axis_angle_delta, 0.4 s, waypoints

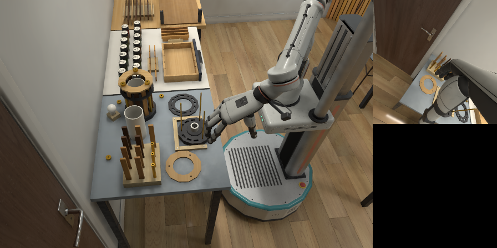R 409 349 1098, 0 0 -100, 100 0 0, 136, tips 21 -16 175, 30 148 177, 6 149 178, -18 150 173, -40 147 146. Base. Camera 647 969 1950, -7 -63 -77, -99 11 0

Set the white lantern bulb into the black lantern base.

position: 0.0 0.0 0.0; rotation: 0.97 -0.04 0.25 0.1; thumb: 0.0 0.0 0.0
base: 3.6 -8.4 0.2
